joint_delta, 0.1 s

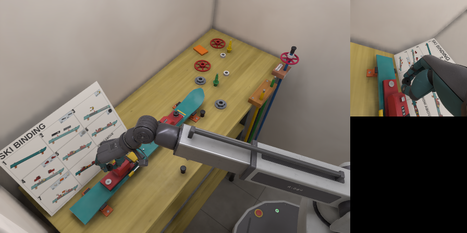R joints -8 101 196 18 -58 -29, 825 170 152, 17 3 -98, 83 53 16, 16, tips 15 30 121, 23 61 122, 6 62 123, -8 28 65, -17 31 56. Torso joints 550. Base. Camera 456 515 1019, 21 -58 -79, -94 -35 0

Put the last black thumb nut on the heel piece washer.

R498479532527455453485t501511496i500496499m500493497r500500499l500500501 B500500500
